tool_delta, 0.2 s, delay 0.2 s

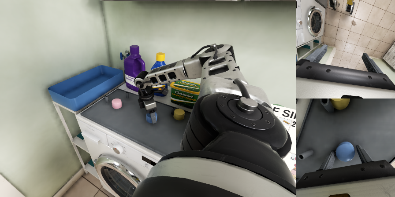R 18 478 545, 19 98 5, 26 0 -97, 66. L -365 62 -60, 0 100 0, -45 0 -89, 110. Base. Head -63 34. Camera 512, 0 56 83, 100 0 0

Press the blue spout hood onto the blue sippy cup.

R501501501500499500474 L500500500
